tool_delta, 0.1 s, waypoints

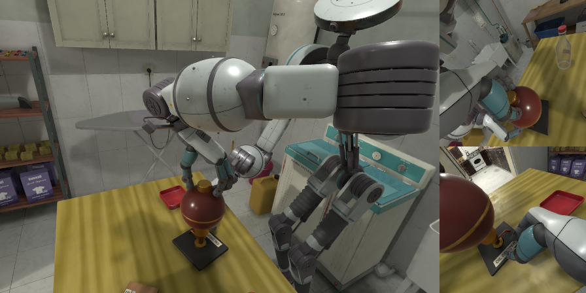R 9 604 611, 5 65 -76, -95 26 16, 13, tips 22 35 154, 23 81 155, 9 54 93. L -8 402 546, 0 100 0, -98 0 20, 56, tips 22 -20 153, 30 -96 155, 6 -97 154. Camera 639, 4 45 89, 100 -9 0

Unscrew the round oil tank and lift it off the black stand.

R484504515502496504516t500500500i490529501m500500500 L502502494501500499499t500501500i500500500m500500500
